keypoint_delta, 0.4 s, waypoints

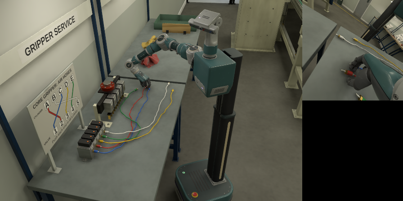R -90 1147 1800, 5 100 5, 88 -2 -47, 27, tips 15 26 124, 24 68 125, 6 67 124, -10 40 66, -21 40 59. Base. Camera 1164, -2 58 81, 100 4 0

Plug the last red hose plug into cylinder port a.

R501502500511499496487501509t500507500i500491500m500492500r500500500l500500500 B500500500
